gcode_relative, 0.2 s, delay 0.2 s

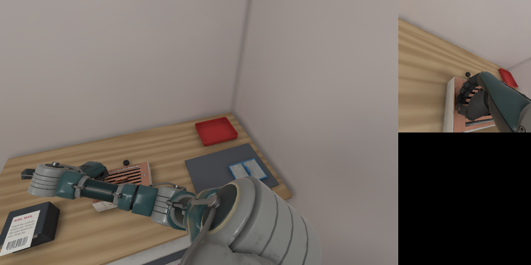R 587 -239 84, -1 0 -100, 28 -96 0, 23, tips 15 26 124, 23 65 125, 6 63 126, -10 40 66, -21 39 59. Base. Head -64 44. Camera 89 -78 694, 31 -65 -69, -90 -43 0

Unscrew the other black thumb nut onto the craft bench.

G91 G1 X-0.3 Y-1.6 Z-1.5 A0.0 B0.0 C22.3 S5.6
M100 (thumb) 0.8 11.5 -3.0
M100 (index) 0.1 -0.7 -0.8
M100 (middle) 0.0 -7.4 -1.5
M100 (ring) 0.1 0.0 -3.1
M100 (little) -0.3 0.0 -2.0
